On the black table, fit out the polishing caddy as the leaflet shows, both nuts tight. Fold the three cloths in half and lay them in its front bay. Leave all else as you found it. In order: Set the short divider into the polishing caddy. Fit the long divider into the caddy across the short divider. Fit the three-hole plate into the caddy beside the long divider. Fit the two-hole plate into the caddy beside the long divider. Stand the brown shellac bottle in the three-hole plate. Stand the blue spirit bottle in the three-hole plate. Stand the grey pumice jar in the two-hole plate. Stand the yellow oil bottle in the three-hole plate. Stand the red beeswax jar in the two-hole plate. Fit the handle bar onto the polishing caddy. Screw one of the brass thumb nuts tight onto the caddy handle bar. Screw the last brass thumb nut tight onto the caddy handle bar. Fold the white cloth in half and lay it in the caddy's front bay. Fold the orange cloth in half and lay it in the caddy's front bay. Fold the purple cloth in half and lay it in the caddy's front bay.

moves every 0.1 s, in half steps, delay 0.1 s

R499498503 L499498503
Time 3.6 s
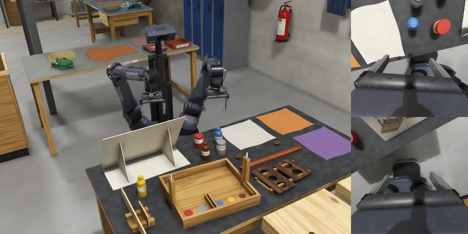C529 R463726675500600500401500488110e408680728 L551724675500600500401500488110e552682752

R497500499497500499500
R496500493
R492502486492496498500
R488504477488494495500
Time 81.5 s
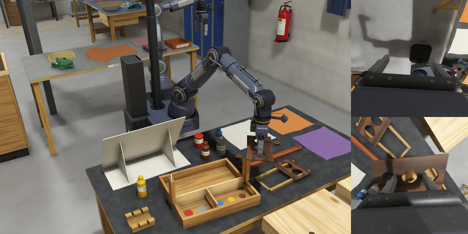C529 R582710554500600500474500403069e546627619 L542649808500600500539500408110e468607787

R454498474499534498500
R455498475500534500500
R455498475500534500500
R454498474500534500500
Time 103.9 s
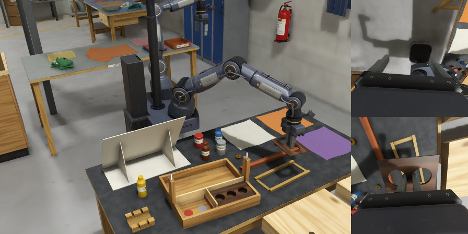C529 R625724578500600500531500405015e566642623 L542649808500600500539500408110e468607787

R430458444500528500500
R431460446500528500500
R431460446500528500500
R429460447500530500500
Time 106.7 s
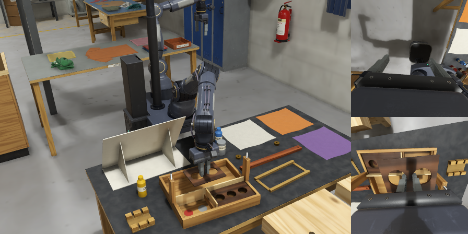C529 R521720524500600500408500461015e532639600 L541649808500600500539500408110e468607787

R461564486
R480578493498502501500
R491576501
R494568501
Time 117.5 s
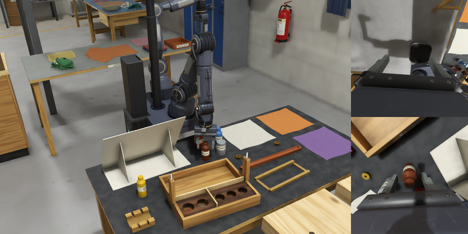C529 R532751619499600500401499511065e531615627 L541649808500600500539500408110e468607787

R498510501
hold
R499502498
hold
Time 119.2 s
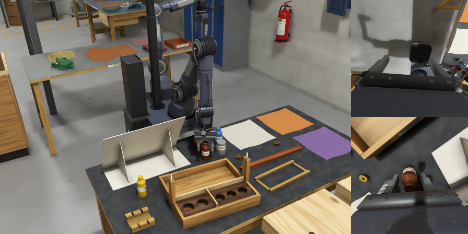C529 R532753619500600500401500511059e531617624 L541649809500600500539500408110e468607787

hold
R500498500500500500497
R499500498
R499500498500500500497
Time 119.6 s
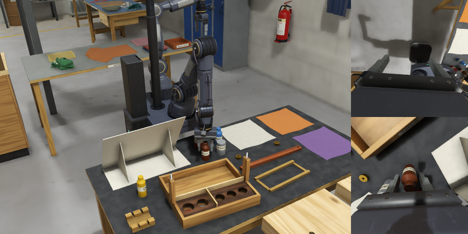C529 R532753619500600500401500511053e531616624 L541649808500600500539500408110e468607787

hold
R498498501500500500497
hold
R498500501500500500497
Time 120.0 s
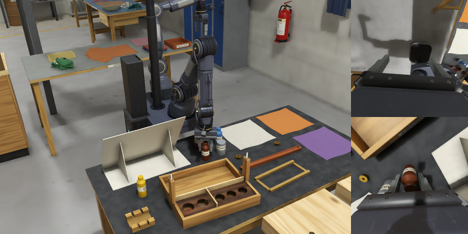C529 R532753619499600500401499511047e531616624 L541649808500600500539500408110e468607787

hold
R497500499499500498497
hold
R497498499500500500497
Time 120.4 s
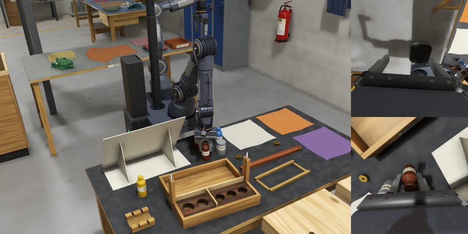C529 R532753619500600500401500511041e531617624 L541649808500600500539500408110e468607787

hold
R500498500500500500497
hold
R498500501500500500497
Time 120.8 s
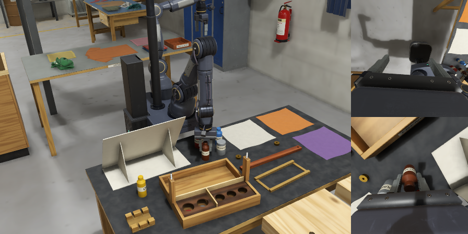C529 R532753619500600500401500511039e531616624 L541649808500600500539500408110e468607787

R498500501500500500497
R498498501500500500497
hold
R500498500500500500497
hold
R497500499
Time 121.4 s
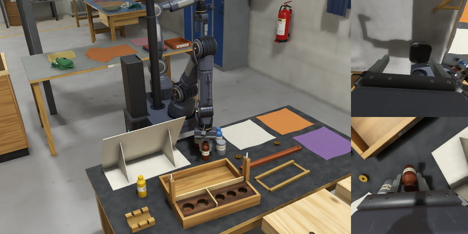C529 R532753619500600500401499511039e531616624 L541649808500600500539500408110e468607787

hold
hold
hold
R500494500
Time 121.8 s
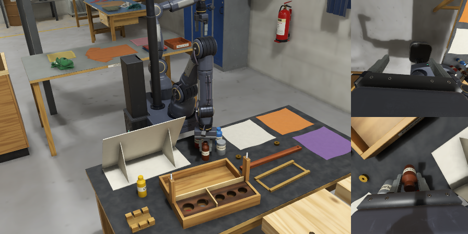C529 R532753619500600500401500511039e531617624 L541649808500600500539500408110e468607787

R500488500
R498478501
R497468502
R498454501
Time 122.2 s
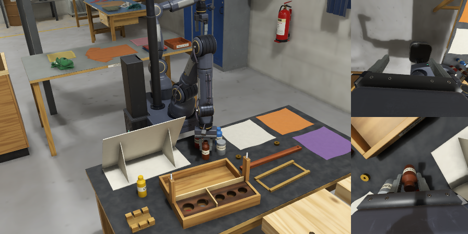C529 R532750619500600500401500511039e530613630 L541649808500600500539500408110e468607787

R501446497
R502444485500496500500
R505446465500494500500
R509454441500490500500
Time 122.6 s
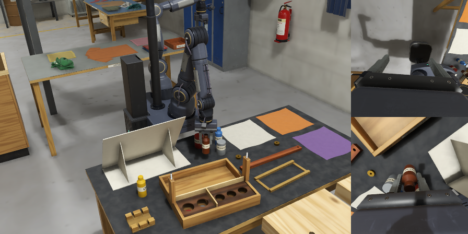C529 R532739617500600500400500509039e518607640 L541649809500600500539500408110e468607787

R515460424500486500500
R520466416500482500500
R521468413500482500500
R521474411500484500500
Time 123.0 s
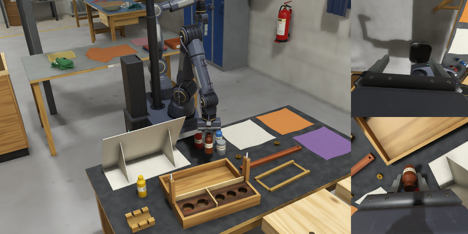C529 R535732603500600500400500500039e518607640 L541649808500600500539500408110e468607787

R523482410500484500500
R526490410500484500500
R526496410500486500500
R526500410497486499500
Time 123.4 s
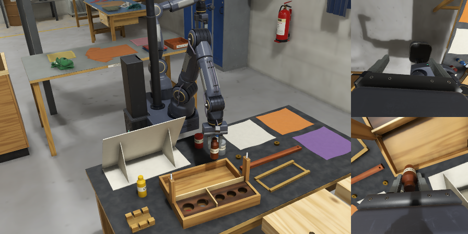C529 R541728582499600501401500487039e531613632 L541649808500600500539500408110e468607787

R528500409497486499500
R528498409499486498500
R529498408500484500500
R532498413500486500500
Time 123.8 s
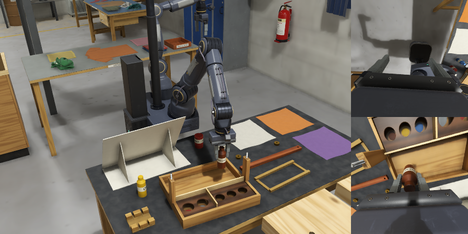C529 R547728563500600501403500477039e541622622 L541649808500600500539500408110e468607787

R541500415497486499500
R550502424497488499500
R557506436499490498500
R558516456499494498500
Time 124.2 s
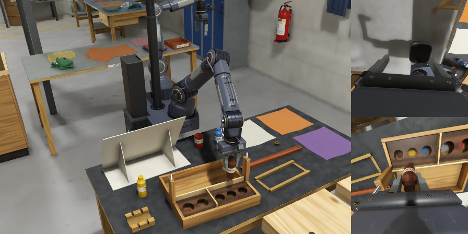C529 R555729547499600500405499468039e546631614 L541649808500600500539500408110e468607787

R550526478500496500500
R535534496
R518536503
R505528504497500499500
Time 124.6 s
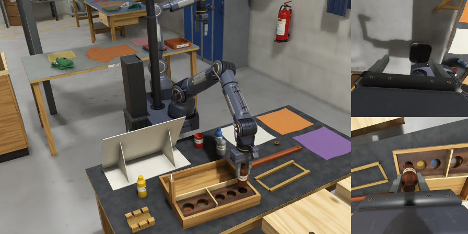C529 R566736541499600501406500465039e552641609 L542649808500600500539500408110e468607787

R499520503
R497514502
R497508502
R498502501
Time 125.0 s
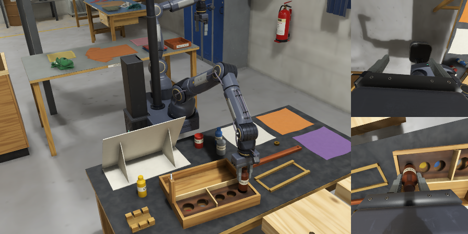C529 R567740542499600500406499465039e552643608 L542649808500600500539500408110e468607787

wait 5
R497496502
hold
R497496502
R497496502
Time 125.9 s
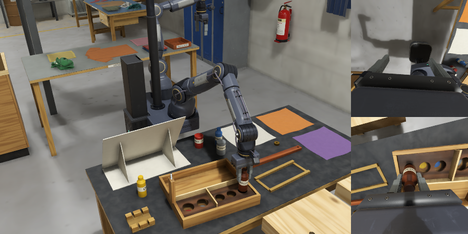C529 R567740542499600500406499465039e552643608 L542649808500600500539500408110e468607787

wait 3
R496500500
R496502500
R496504500
R498504501
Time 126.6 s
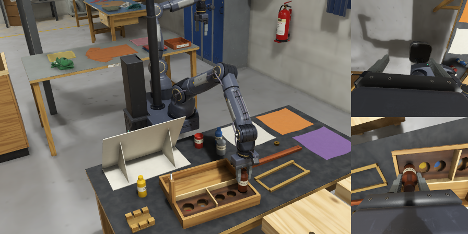C529 R566741542499600500406499465039e552643608 L542649808500600500539500408110e468607787

R498504501
R498504501
R498504501
R497504502
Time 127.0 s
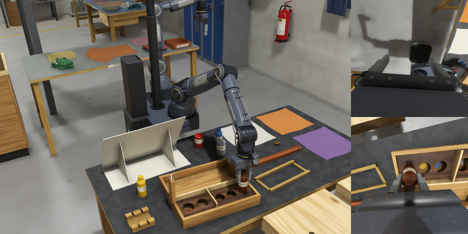C529 R566743542499600500406499465039e552644608 L542649808500600500539500408110e468607787

R497504502
R497506502
R498506501
R497506499
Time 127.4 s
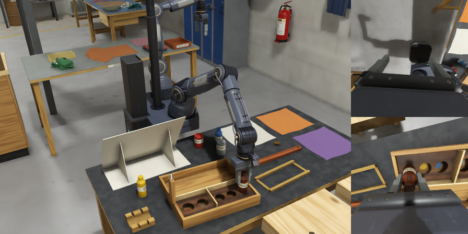C529 R566744542499600500406499465039e553645607 L542649808500600500539500408110e468607787

R497506499
R497508502
R497508502
R498508501
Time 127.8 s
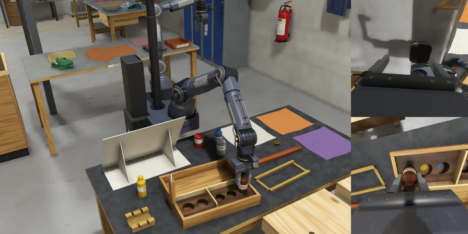C529 R566746542499600500406499465039e553646607 L542649808500600500539500408110e468607787

R498508501
R498510501
R497510502
R498506501
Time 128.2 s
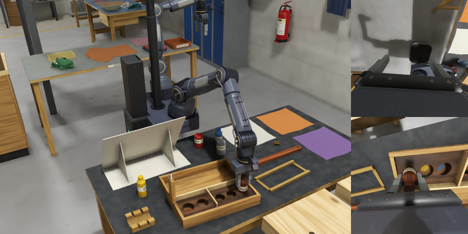C529 R566749542499600500406499465039e553647606 L542649808500600500539500408110e468607787

R498504501
R498504501
R497504502
R497504502
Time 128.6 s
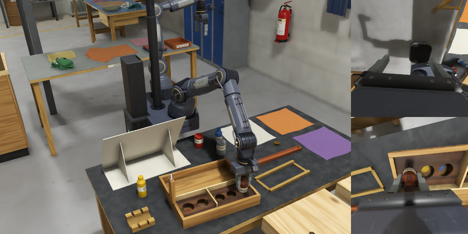C529 R566750542499600500406499465039e554648606 L542649808500600500539500408110e468607787

R497504502
R498498501
hold
hold
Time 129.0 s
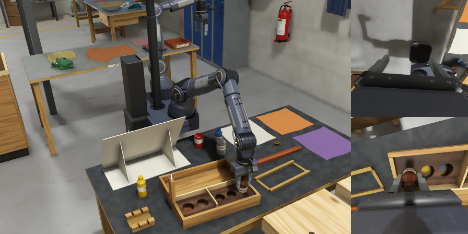C529 R566750542499600500406500465039e554648605 L542649808500600500539500408110e468607787

hold
hold
hold
R498498501500500500515
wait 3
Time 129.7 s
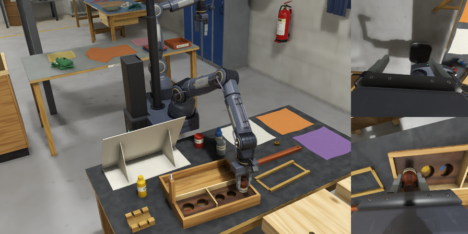C529 R566750542499600500406499465053e554648605 L542649808500600500539500408110e468607787

hold
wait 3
R496492500
R496482500
R497468502
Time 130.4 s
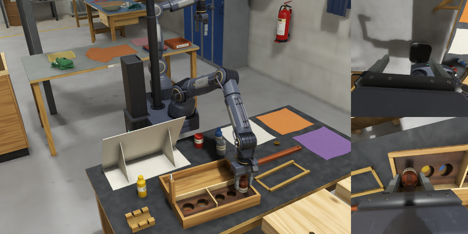C529 R566749541499600500406499465054e553647606 L542649808500600500539500408110e468607787

R497454502
R495438503
R491428505499498498508
R478436518501490497500
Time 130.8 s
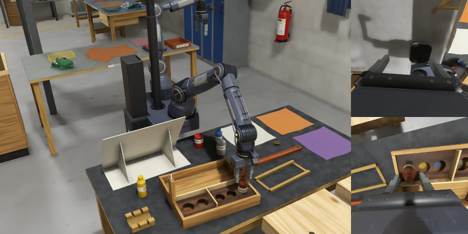C529 R566739542499600500406499465054e552643608 L542649808500600500539500408110e468607787

R463448531502480499500
R450462546500472500500
R449474556500468500500
R463482566500466500500
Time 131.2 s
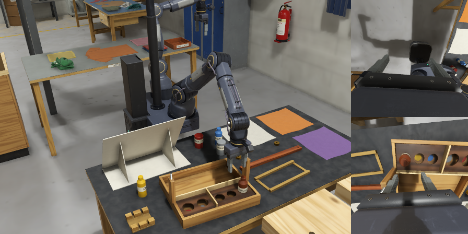C529 R558730549500600500413500451062e546632614 L541649808500600500539500408110e468607787

R481490574500464500500
R496496579500466500500
R499498584500466500500
R501496583500466500500
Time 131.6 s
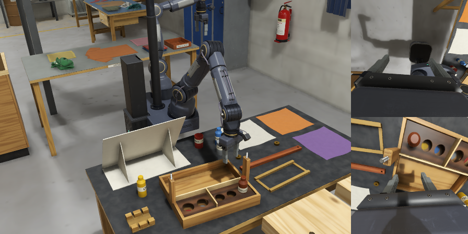C529 R555728567501600499430500428062e538619625 L541649808500600500539500408110e468607787

R501496583500464500500
R501498581501466502500
R502498582501466502500
R501498581502466499500
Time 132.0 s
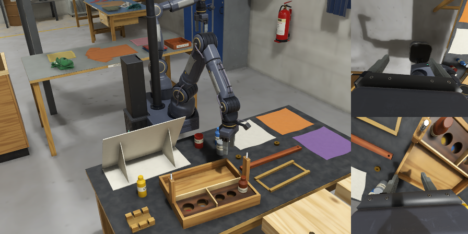C529 R556728582500600499448500415062e532614631 L541649808500600500539500408110e468607787

R501498583502466499500
R501498583500466500500
R502496582500466500500
R501496581500466500500
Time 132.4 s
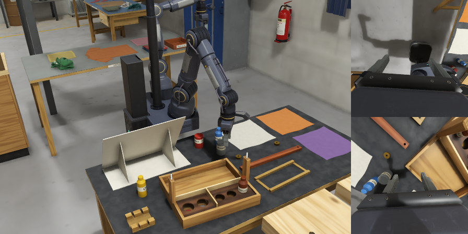C529 R556727599501600499471500404062e524609636 L541649808500600500539500408110e468607787

R502498582500466500500
R501498581500466500500
R502498582503466501500
R501498581503466501500
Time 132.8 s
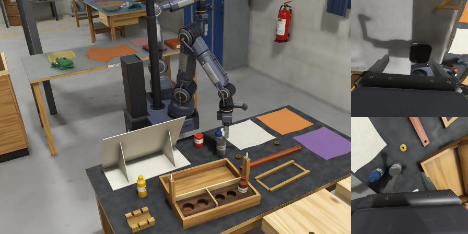C529 R557727619501600500499500400062e515606641 L541649809500600500539500408110e468607787

R501500581500466500500
R499502580500468500500
R496506575500470500500
R489514567502474499500
